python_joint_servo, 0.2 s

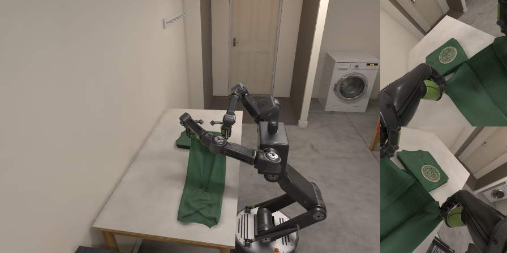R joints 142 14 -111 114 -56 101 -20, 332 -91 222, -1 5 -100, 22 -97 -5, 0, tips 15 49 120, 20 60 126, 4 57 124, -13 53 122, -28 55 110. L joints 103 -4 -81 36 117 -84 -49, 554 -82 221, -1 7 -100, 5 100 7, 0, tips 15 -51 119, 18 -60 126, 4 -56 123, -12 -53 122, -27 -56 109. Torso joints 315. Base. Camera 209 1463 1201, 20 -85 -49, -98 -19 -6
right.servo_j([2.476, 0.238, -1.941, 1.991, -0.971, 1.759, -0.352])
right.gripper.move(0.000)
right.move_thumb(0.015, 0.049, 0.120)
right.move_index(0.020, 0.060, 0.126)
right.move_middle(0.004, 0.057, 0.124)
right.move_ring(-0.013, 0.053, 0.122)
right.move_little(-0.028, 0.055, 0.110)
left.servo_j([1.798, -0.066, -1.414, 0.628, 2.040, -1.469, -0.861])
left.gripper.move(0.000)
left.move_thumb(0.015, -0.051, 0.119)
left.move_index(0.018, -0.060, 0.126)
left.move_middle(0.004, -0.056, 0.123)
left.move_ring(-0.012, -0.053, 0.122)
left.move_little(-0.027, -0.056, 0.109)
torso.move(0.315)
base.move(0.000, 0.000, 0.000)

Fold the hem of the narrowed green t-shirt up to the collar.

right.servo_j([2.532, 0.230, -1.959, 1.954, -0.923, 1.771, -0.393])
right.move_thumb(0.020, 0.071, 0.107)
right.move_index(0.020, 0.039, 0.117)
right.move_middle(0.005, 0.049, 0.120)
left.servo_j([1.832, -0.094, -1.406, 0.566, 2.048, -1.501, -0.863])
left.move_thumb(0.019, -0.070, 0.108)
left.move_index(0.019, -0.039, 0.117)
left.move_middle(0.005, -0.051, 0.121)
